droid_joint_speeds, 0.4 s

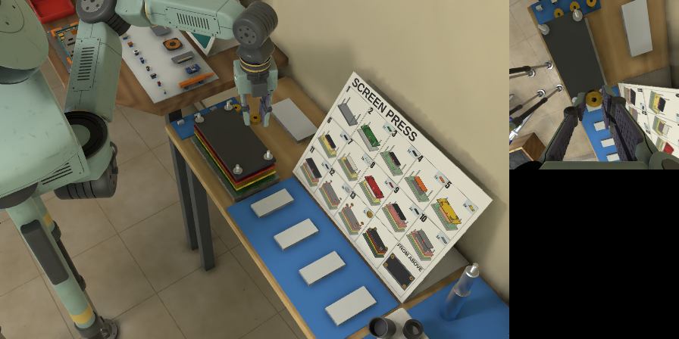R joints -62 113 69 115 60 98 -131, 615 -16 196, 0 1 -100, 95 -32 0, 25. Torso joints 530. Camera 154 -799 1099, 32 55 -77, 86 -51 -1

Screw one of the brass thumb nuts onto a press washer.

[0.23, -0.03, 0.21, 0.00, 0.12, -0.16, -0.96, 0.89, 0.001]
